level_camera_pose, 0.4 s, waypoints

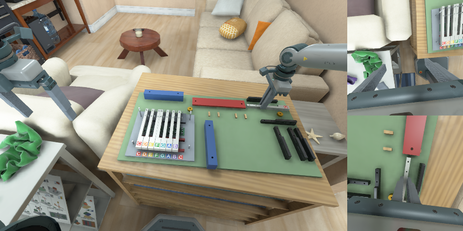R 432 552 524, 0 100 0, 10 0 99, 11. L -366 351 298, 0 100 0, 100 0 -9, 128. Base. Camera 587, 0 77 64, 100 0 0
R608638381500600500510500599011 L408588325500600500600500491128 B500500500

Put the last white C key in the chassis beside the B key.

R607626380500600500506500600000 L409588325500600500600500491128
